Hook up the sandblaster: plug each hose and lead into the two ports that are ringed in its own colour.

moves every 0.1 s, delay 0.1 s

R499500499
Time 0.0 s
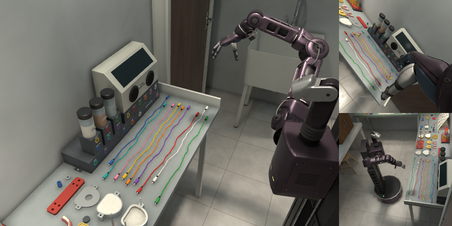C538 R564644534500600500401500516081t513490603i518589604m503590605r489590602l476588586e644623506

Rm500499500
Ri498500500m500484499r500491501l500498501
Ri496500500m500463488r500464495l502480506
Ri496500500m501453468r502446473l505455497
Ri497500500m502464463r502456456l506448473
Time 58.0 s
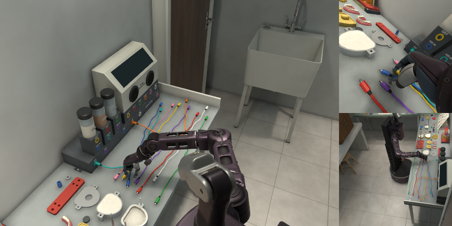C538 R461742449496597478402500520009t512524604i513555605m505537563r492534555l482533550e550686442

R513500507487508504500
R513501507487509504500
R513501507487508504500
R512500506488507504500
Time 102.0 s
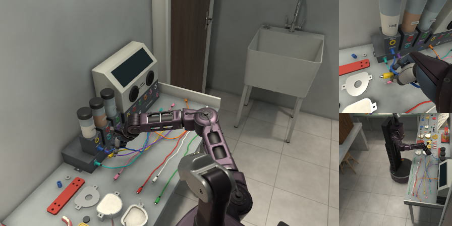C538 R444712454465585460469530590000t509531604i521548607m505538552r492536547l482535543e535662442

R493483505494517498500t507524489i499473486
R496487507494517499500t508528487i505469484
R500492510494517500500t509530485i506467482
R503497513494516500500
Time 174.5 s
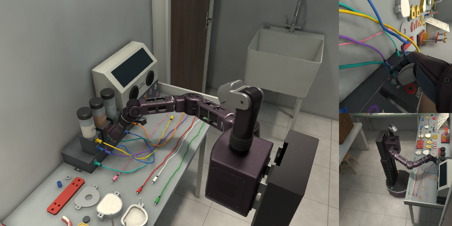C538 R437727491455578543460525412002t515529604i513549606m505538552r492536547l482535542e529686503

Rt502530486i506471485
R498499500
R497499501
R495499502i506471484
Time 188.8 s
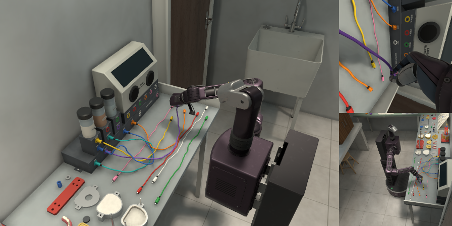C538 R512721547513576564401508511002t512530604i513550605m506538552r491536547l482535543e594673514

R470496467499481497500
R470498465499481497500
R470499465500482498500
R470500466500482498500
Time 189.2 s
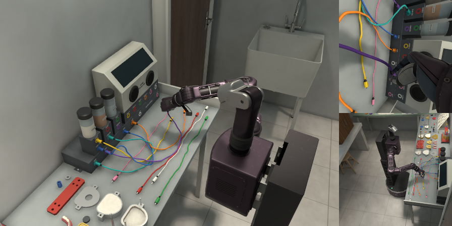C538 R498718533498576565402512482002t512529604i513550605m506538552r491536547l482535543e587672515

R470500466500481497500
R469500466501481497500
R468500467501481497500t503517494i503485494
R468501469501481498500t503519492i503482493
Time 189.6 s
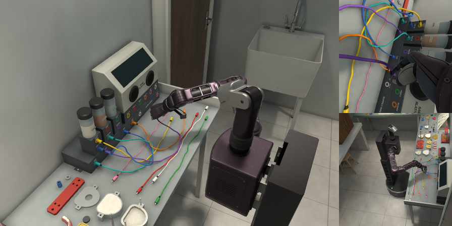C538 R485718518483576563412517456002t512529604i513550605m506538552r491536547l482535543e575672517

R466502471501481498500t504522490i504480491
R466503474502481498500t504525489i504477489
R466505480502481498500t504526487i505474487
R468507487502482498500t505527486i506473486
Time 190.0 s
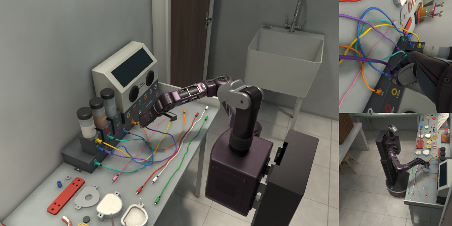C538 R469720506469576558428521434001t512530604i513550605m506538552r491536547l482535543e561671516

R472510495502482498500
R476512503502484498500i505473486
R479512508501487499500
R482509508501489500500
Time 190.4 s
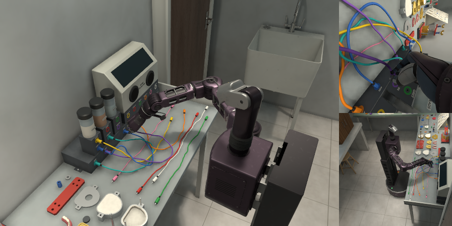C538 R457724504457576550448525418001t512530604i513550605m506538552r491536547l482535543e549672514

R486507506501493500500
R490503504501497500500
R494501502t505524489i505476488
Rt504516495i503484494
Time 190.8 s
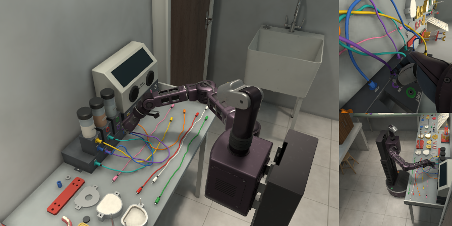C538 R450727507453576545458526413001t513530604i513550605m506538552r491536547l482535543e543676511

Rt503512496i502488496
hold
hold
R498499501
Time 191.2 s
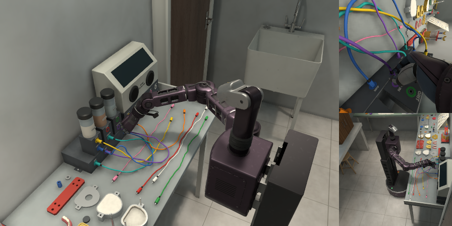C538 R449727507452575545458526413002t514529604i513551605m506538552r491536547l482535543e543676511

R495499502
R495500502500500499500
R496500501
R496499501
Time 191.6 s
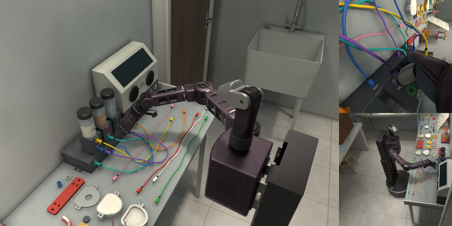C538 R448728509453576545458526413002t514529604i513551605m506538552r491536547l482535543e541676511

R496499501
R497499501
R497498501t501514495i502486495
Rt501517493i503483493
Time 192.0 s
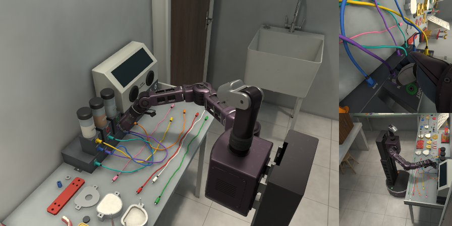C538 R446728509453576545458526413002t514530604i513551605m506538552r491536547l482535543e539677510

Rt501520492i504480492
Rt501522490i504478490
Rt502525488i505475488
Rt503527486i506473486
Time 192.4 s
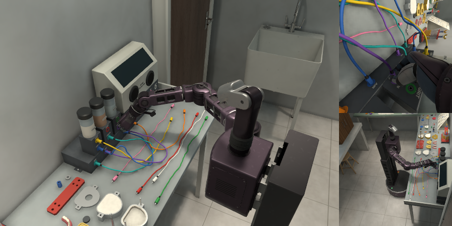C538 R446727509453576545458526413002t514530604i513550605m506538552r491536547l482535543e539677510

R497499501t502527487
R496498501
R496498502
R495498503
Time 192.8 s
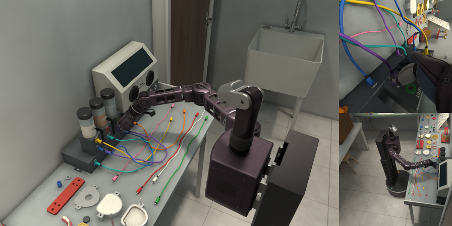C538 R446727509453576545458526413001t514530604i513550605m506538552r491536547l482535543e538677509

R495499503
R494499503
hold
hold
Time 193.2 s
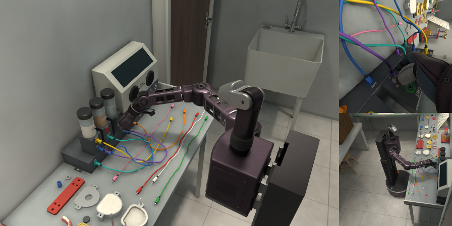C538 R445727510454576545459526413001t515530604i513550605m506538552r491536547l482535543e538677509

hold
R497499502t500514495i503485495
R499499500t499500500i500499500
Rt500498500i499502500
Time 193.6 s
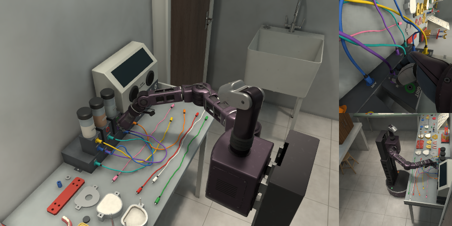C538 R445727510453576545458526413002t515530604i514551606m506538552r491536547l482535543e538677509

R499500500t500496500i499504500
Rt500496500i499504500
Ri500503500
R504499497i500501500m500499502r500500501l500500501
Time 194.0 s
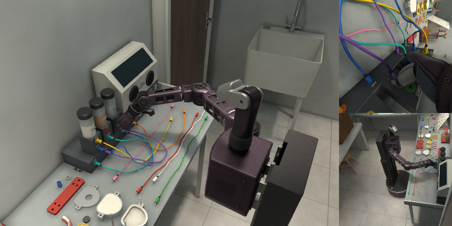C538 R445727510453576545458526413008t515526604i513555606m506538552r491536547l482535543e538677509

R507499495t499498500m500499505r500498505l501498503
R508499494t498498500r500499504l501498504
R508499494m500500504r501498504l500499503
Rr500500504l501499503
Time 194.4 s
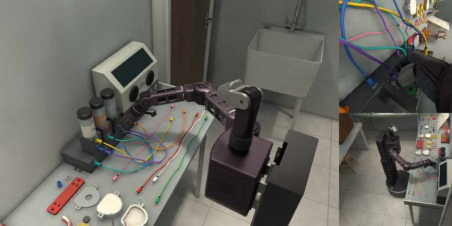C538 R448727508453576546458526413010t513523604i513556606m506537557r491534551l482533546e541676511

R502500498m499500502r500500504l500500504
hold
Rm500500502
Rt499504500i500494499m500500504
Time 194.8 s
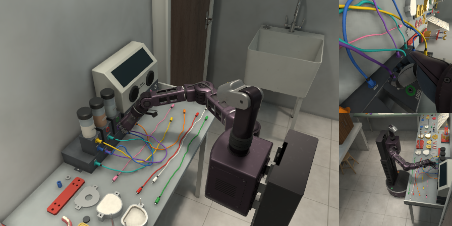C538 R448727508453576546458526413010t513523604i513556606m505537559r492534555l482533550e541676511

R501500499
R502502499t500504500i501494500
Rt500504500i500496500
R501500499t500504500i500496500
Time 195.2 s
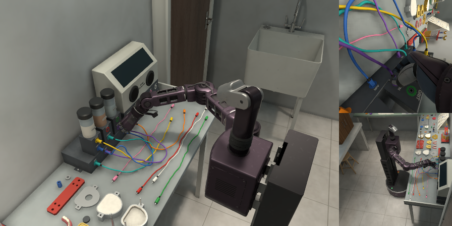C538 R449728508453576545458526413003t512527604i513550605m505537563r491534555l482533550e542677511

Rt500504500i500495500
Rt500504500i501495500
Rt500502499i500497499
Rt501509498i502491497m500500498r500500499l501500499
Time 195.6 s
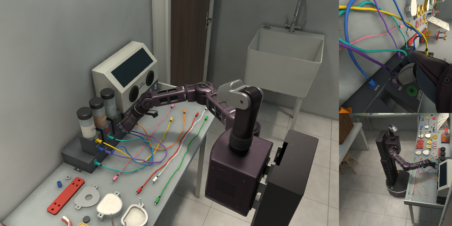C538 R449728508453576545458526413000t513529605i514547606m505537563r491534555l482533550e542677511

R499498498t501514496i502487495m500500497r500500498l501500498
Rt501514496i502486495
R498498498500500500500m500500497r500500498l500500498
R497498499t501513495m500500497r500500498l500500498
